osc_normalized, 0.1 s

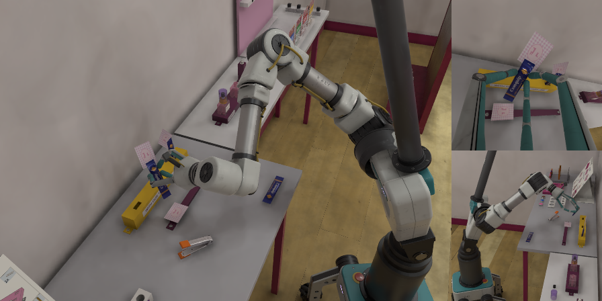R 747 -109 149, 60 -61 -52, -73 -68 -3, 22, tips 0 -30 201, 10 5 200, -9 5 200. Base. Camera 550 690 947, 1 -74 -68, -100 3 -4

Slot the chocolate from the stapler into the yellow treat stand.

[0.010, -0.063, 0.003, -0.069, -0.082, 0.102, 0.93, 0.000, 0.000, 0.000, 0.000, 0.000, 0.000, 0.000, 0.000, 0.000, 0.000, 0.000, 0.000]
